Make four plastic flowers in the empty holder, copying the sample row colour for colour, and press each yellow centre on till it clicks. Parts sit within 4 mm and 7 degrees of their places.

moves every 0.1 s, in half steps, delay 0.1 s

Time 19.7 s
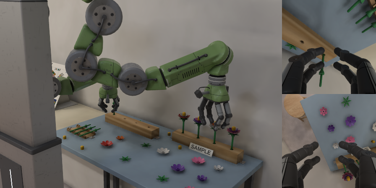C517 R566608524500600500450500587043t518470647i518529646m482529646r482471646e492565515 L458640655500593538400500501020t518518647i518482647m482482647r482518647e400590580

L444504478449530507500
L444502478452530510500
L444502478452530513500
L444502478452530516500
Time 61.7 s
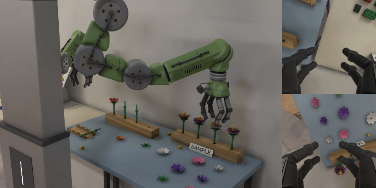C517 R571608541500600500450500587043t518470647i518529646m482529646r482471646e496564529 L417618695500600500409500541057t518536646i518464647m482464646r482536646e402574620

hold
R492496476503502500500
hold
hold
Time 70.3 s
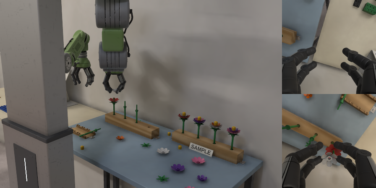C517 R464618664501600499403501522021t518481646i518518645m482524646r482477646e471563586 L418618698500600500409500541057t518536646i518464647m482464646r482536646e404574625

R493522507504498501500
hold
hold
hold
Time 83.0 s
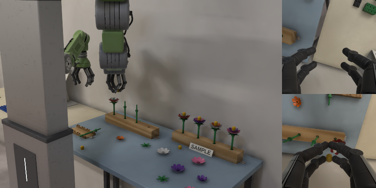C517 R465617665501600500415501553000t518493646i518506646m482514646r482486646e471565588 L418618698500600500409500541057t518536646i518464647m482464646r482536646e404575625

R494522500
R500506497
hold
hold
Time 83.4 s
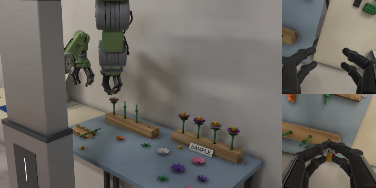C517 R462621667500600500411500546000t518493646i518506646m482514646r482486646e469565590 L418618698500600500409500541057t518536646i518464647m482464646r482536646e404575625

R500498497500500500500
hold
R501508496
R501524496
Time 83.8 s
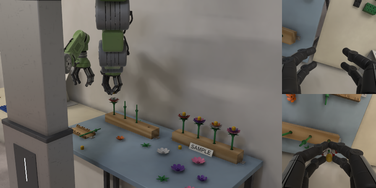C517 R461621667500600500411500546000t518493646i518506646m482514646r482486646e469565590 L418618698500600500409500541057t518536646i518464647m482464646r482536646e404575625

R503532497
R501530499
R501518499
R500508497
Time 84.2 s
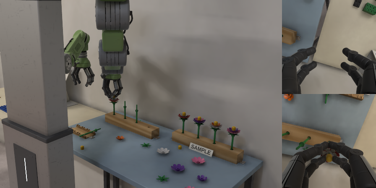C517 R462627667500600500411500546000t518493646i518506646m482514646r482486646e469567590 L418618698500600500409500541057t518536646i518464647m482464646r482536646e404575625

hold
hold
hold
hold
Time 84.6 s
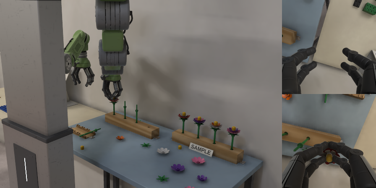C517 R462628667500600500411500546000t518493646i518506646m482514646r482486646e469567590 L418618698500600500409500541057t518536646i518464647m482464646r482536646e404575625

hold
R501498496
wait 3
Rt500501499i500498499m500496498r500504498
Rt500495500i500505500m500500499r500500499
Rt500489501i500512501m500505500r500495500
Rt500488501i500514501m500506501r500494501
Rm500506501r500494501
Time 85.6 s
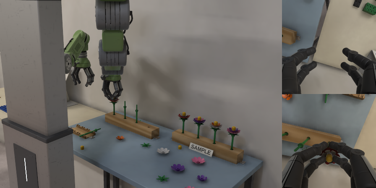C517 R462628667500600500411500546006t518488646i518510646m482515646r482484646e469567590 L418618698500600500409500541057t518536646i518464647m482464646r482536646e404575625

Rm500503500r500497500
hold
Rm500501500
R501490496
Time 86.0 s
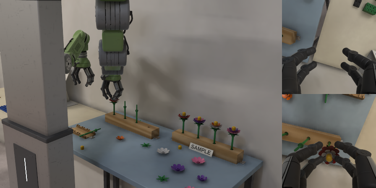C517 R462628667500600500411500546024t518480647i518520647m482520646r482480646e469567590 L418618698500600500409500541057t518536646i518464647m482464646r482536646e404575625

R501476496
R500468497
R500470497
R500480497
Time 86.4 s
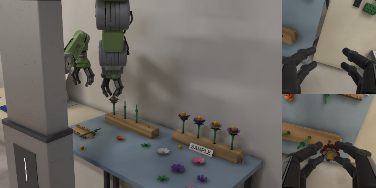C517 R462624667500600500411500546025t518480647i518520647m482520646r482480646e470567589 L418618698500600500409500541057t518536646i518464647m482464646r482536646e404575625

hold
hold
hold
hold
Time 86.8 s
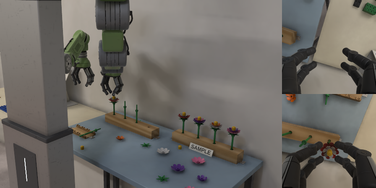C517 R462622667500600500411500546025t518480647i518520647m482520646r482480646e469566590 L418618698500600500409500541057t518536646i518464647m482464646r482536646e404575625

Rt500505500i500495500m500495500r500504500
hold
Rt500505500i500495500r500504500
Rt500505500i500495500m500495500r500504500
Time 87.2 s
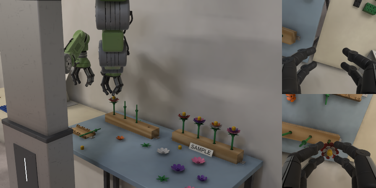C517 R462622667500600500411500546018t518483647i518517647m482517646r482482646e469566590 L418618698500600500409500541057t518536646i518464647m482464646r482536646e404575625

Rt500505500i500495500m500495500r500504500
Rt500505500i500495500r500504500
Rt500505500i500495500m500495500r500504500
Rt500505500i500495500m500495500r500504500
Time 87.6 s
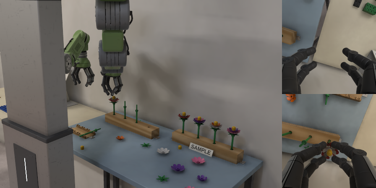C517 R462622667500600500411500546006t518490647i518511647m482512646r482487646e469566590 L418618698500600500409500541057t518536646i518464647m482464646r482536646e404575625

Rt500505500i500495500m500495500r500504500
Rt500504500i500495500m500495500r500505500
R500504497m500496500r500505500
R500516497r500505500
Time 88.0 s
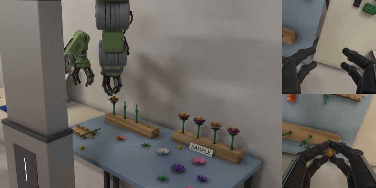C517 R462622667500600500411500546000t518494647i518508647m482507647r482491646e469566590 L418618698500600500409500541057t518536646i518464647m482464646r482536646e404575625

R501524496t500504499i500495498m500497499r500503499
R501524493t500505498i500492497m500494498r500504498
R501524493i500493497m500495498
R501532487m500495498
